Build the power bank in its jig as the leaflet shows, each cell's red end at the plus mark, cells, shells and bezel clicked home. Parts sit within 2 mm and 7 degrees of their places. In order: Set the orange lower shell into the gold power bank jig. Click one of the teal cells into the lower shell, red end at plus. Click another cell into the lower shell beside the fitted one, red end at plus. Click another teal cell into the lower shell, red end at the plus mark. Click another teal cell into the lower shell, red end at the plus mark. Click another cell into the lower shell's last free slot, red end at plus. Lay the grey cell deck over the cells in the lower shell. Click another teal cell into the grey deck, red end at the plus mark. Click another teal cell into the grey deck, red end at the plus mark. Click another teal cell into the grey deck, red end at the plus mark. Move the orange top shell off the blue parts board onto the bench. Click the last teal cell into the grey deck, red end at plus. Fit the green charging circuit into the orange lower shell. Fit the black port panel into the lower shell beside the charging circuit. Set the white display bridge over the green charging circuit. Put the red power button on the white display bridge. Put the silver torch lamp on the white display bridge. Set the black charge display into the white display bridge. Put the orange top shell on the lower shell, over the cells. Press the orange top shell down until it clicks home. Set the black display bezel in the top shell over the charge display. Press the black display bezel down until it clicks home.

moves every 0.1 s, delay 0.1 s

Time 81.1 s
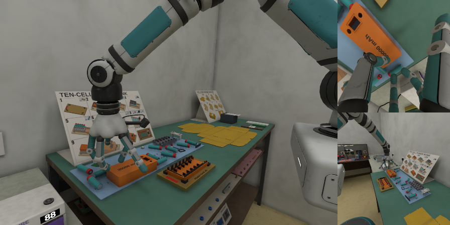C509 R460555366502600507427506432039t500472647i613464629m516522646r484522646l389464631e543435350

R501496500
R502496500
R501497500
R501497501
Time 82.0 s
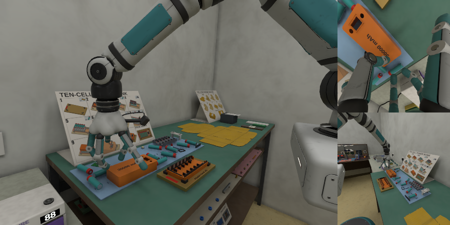C509 R461554366502600507427506432039t500472647i613464629m517523646r484522646l387463629e544434350

hold
hold
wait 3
R498493499t500502500m499499500r501499500
R492489497500500499500t500505500m497497500r502497500
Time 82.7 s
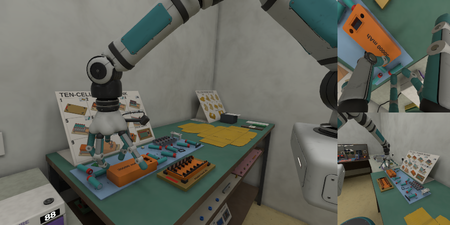C509 R459552366502600507427506432038t500473647i613464629m516522646r484522646l387463629e544434349

R481495494500501498500
R472507492500501497500m497496500r502497500
R475519493501501497500t500505498m498497499r502497499l501500501
R484525495t500514493i497501502m493490494r507490494l503501503
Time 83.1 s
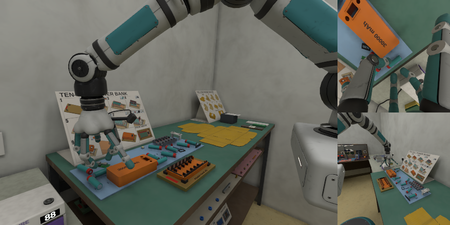C509 R449557363507599508426510433028t500479646i613464629m513518646r487518646l387463629e535443348

R494522498500500500500t500501500i500500499m500499500r500500501l501500500
R499514500t500505498i499500501m497495498r503496498l501501501
R501506500t500492504i502499498m503504503r497504503l498500498
R501501500l497499497
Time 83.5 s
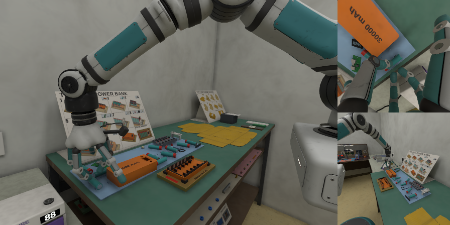C509 R448563363506599508426510433019t500484644i613463629m511515644r489515645l390465632e532448348

hold
Ri503499497l496499496
Ri504499496
Ri504499496l496499496
Ri503499497
Ri502499498
hold
Ri504499496
R501502500
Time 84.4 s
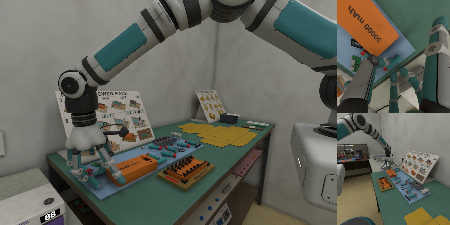C509 R448563363506599508426510433028t500478647i610464632m513518646r487518646l389464631e532448348

R501508500
R501512500
R501512501
R501508501
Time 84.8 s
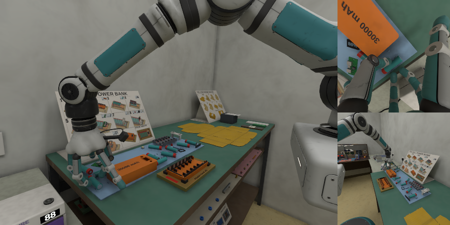C509 R448568363506599508426510433028t500478647i611464631m513518646r487518646l389464631e530451349

hold
hold
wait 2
Rt500502500i502499498m499499500r501499500l498499498
Rt500505500m497497500r503496500
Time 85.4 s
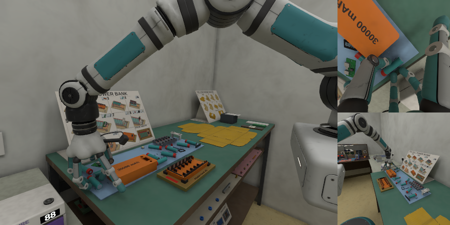C509 R448568363506599508426510433027t500479647i611464631m513518646r487518646l389464631e530451349

Rt500505500
Rt500505500m497496500r503496500
Rt500505500m498496500r503496500
Rt500500499m498496500r503496500
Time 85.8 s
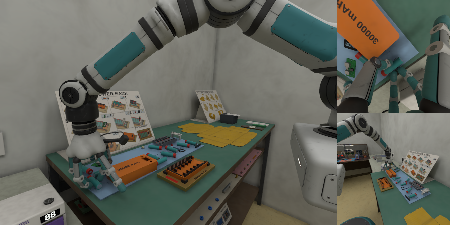C509 R448568363506599508426510433017t500483648i611464631m510513647r490513647l389464631e530451349

Rt500499499m497496500r502498500
Rm497496500r500500499
Rm497496500
Rm497496500
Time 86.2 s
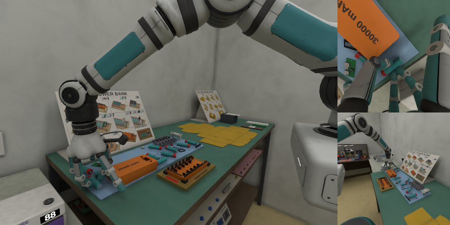C509 R448568363506599508426510433015t500481647i611464631m507510647r491513647l389464631e530451349

Rt500503499m499498499r502497499
Rt500506497i499500501m498496497r504495498l501500500
Ri497501503r503495498l503501502
Ri496501503m497496497l503501503
Rt500505498i496501503l501500501
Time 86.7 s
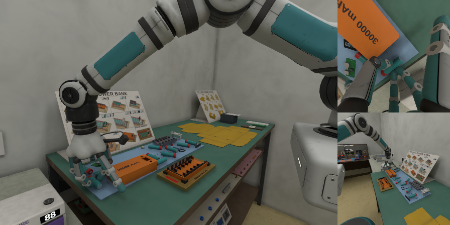C509 R448568363506600508426510433012t500483646i610464632m507509647r493511646l394465635e530451349

Ri497501502
Ri495502504l500500499
R502497500i494502504l501500500
R502490500
R505481501i496501502r502496498l505502503
